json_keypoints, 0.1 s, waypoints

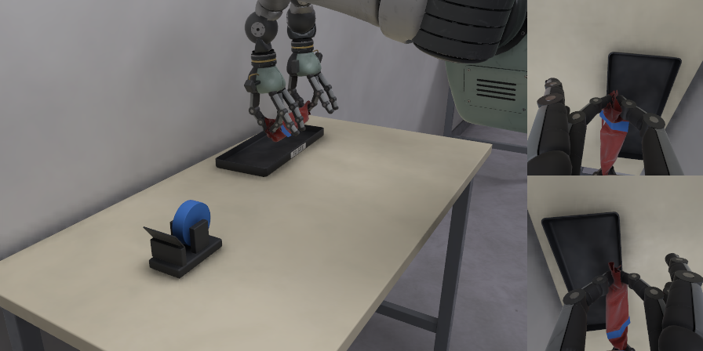R 660 -192 113, -6 -2 -100, -98 -21 6, 0, tips 0 -9 145, 23 78 145, 0 9 147, -23 84 143. L 620 6 112, -7 -1 -100, 97 22 -7, 0, tips 0 7 146, 23 -84 143, 0 -10 148, -23 -78 145. Base. Camera -214 948 510, 62 -68 -39, -75 -67 -2
{"right": {"points": [667.4, -189.5, 232.3, 669.9, -189.8, 111.9, 650.4, -194.0, 113.1], "thumb": [0.0, -8.6, 145.5], "index": [23.0, 78.1, 145.2], "middle": [0.0, 9.0, 147.1], "ring": [-23.0, 84.1, 143.0]}, "left": {"points": [627.5, 8.2, 231.8, 629.4, 8.7, 111.4, 609.9, 4.3, 112.7], "thumb": [0.0, 6.8, 145.8], "index": [23.0, -83.6, 143.3], "middle": [0.0, -10.1, 148.0], "ring": [-23.0, -77.7, 145.3]}, "base": [0.0, 0.0, 0.000]}

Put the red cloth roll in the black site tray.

{"right": {"points": [666.0, -189.3, 233.9, 669.0, -189.6, 113.6, 649.5, -193.8, 114.7], "thumb": [0.0, 14.4, 132.9], "index": [23.0, 77.7, 145.4], "middle": [0.0, -24.9, 126.3], "ring": [-23.0, 89.3, 139.4]}, "left": {"points": [626.5, 9.0, 233.3, 628.4, 9.5, 112.9, 608.9, 5.2, 114.2], "thumb": [0.0, -17.2, 131.9], "index": [23.0, -89.5, 139.6], "middle": [0.0, 25.0, 126.1], "ring": [-23.0, -77.4, 145.5]}, "base": [34.5, -12.9, 0.005]}
